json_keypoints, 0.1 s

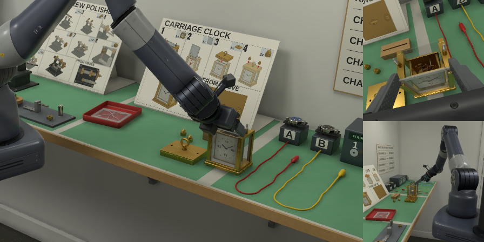R 519 -358 121, 77 20 -60, 25 -97 0, 79. Camera -561 -1279 697, 66 66 -37, 72 -69 6
{"arm": {"points": [426.6, -382.5, 192.9, 506.8, -310.1, 120.9, 531.8, -406.2, 120.5]}}

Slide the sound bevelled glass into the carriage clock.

{"arm": {"points": [427.1, -383.0, 192.7, 505.8, -305.2, 120.5, 533.5, -411.9, 120.0]}}
